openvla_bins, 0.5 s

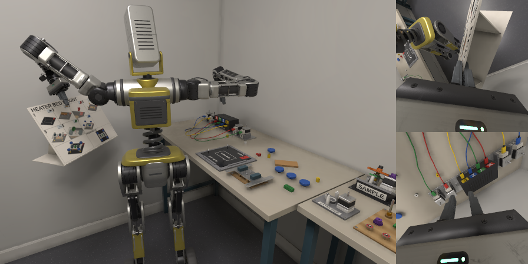R 164 -204 1613, 18 77 62, -30 -56 78, 30. L -689 -148 1270, 42 91 -1, -83 39 40, 3. Base. Camera 573, 0 -95 -32

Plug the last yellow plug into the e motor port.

128 128 128 128 128 128 69 128 128 129 128 128 128 0 109 130 67
